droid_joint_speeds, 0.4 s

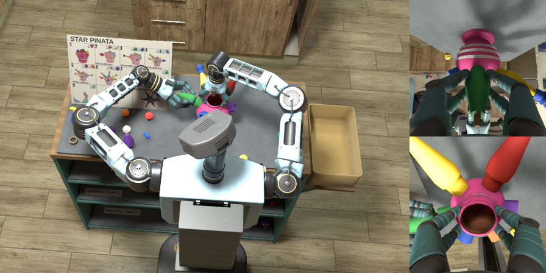R joints 116 9 -108 78 -62 83 -17, 487 5 1031, 1 0 -100, -18 -98 0, 53, tips 18 -34 130, 19 35 131, -19 35 131, -19 -34 130. L joints 93 55 -103 89 -24 60 4, 496 107 1011, -9 -89 -46, 99 -10 0, 25, tips 19 20 130, 19 -21 130, -19 -21 130, -19 21 131. Torso joints 675. Base. Camera -635 45 2566, 53 -1 -85, 5 -100 4

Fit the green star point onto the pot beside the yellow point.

[0.00, 0.00, 0.00, 0.00, 0.00, 0.00, 0.00, 0.66, 0.000, 0.000, 0.000, 0.000, 0.000, 0.000, 0.000, 0.000, 0.000, 0.000, 0.000, 0.000, -0.01, -0.03, -0.01, 0.01, 0.00, -0.05, 0.00, 0.91, 0.000, 0.000, 0.000, 0.000, 0.000, 0.000, 0.000, 0.000, 0.000, 0.000, 0.000, 0.000, 0.000, 0.000, 0.000, 0.000]
